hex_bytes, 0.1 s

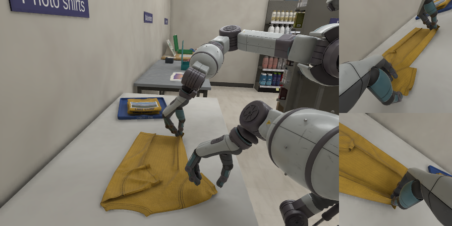R 49 450 944, 25 97 -3, -96 25 14, 0, tips 20 47 154, 29 59 154, 7 60 154. L 136 438 588, 0 100 0, 95 0 -31, 46, tips 21 -24 153, 30 -91 155, 6 -91 155. Base. Camera 494, 1 36 93, 100 -3 0

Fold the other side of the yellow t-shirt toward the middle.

800800800800800800FFF8008008008008008008008008008008008008008008009D3800800800800800800800800800800800800
